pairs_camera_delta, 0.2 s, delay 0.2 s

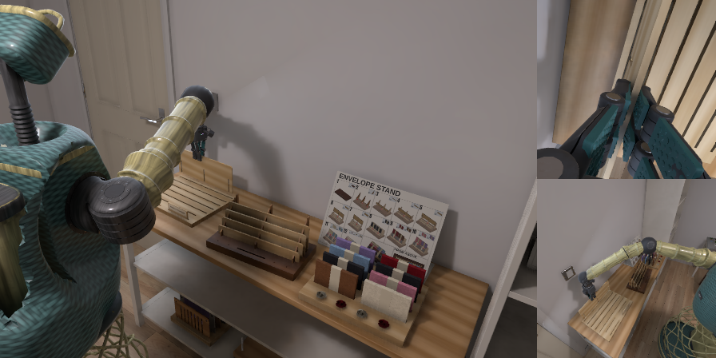R -333 -109 1924, -4 89 45, -60 34 -73, 6. Base. Camera 1744, 3 -89 -45

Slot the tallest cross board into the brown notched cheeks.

position x=+46 y=+4 z=-64 rotation rx=-0.1 ry=-0.8 rz=-0.3 grip=-6 | base forward=+0 left=+0 turn_left=+0.0
